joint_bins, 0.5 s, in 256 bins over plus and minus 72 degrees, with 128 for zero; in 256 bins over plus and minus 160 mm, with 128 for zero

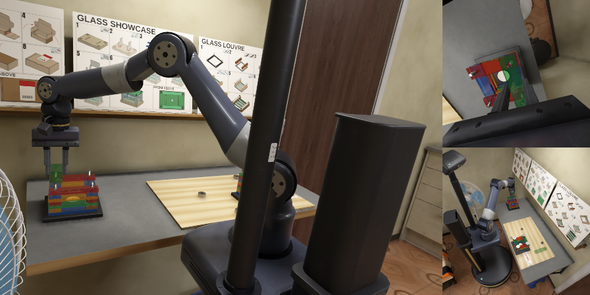R joints -46 53 53 0 73 50, 471 424 126, 0 0 -100, 8 100 0, 29. Torso joints 527. Base. Camera -428 488 463, 80 -54 -26, -52 -84 14

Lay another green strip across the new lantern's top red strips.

128 129 127 128 128 128 45 128 128 128 128
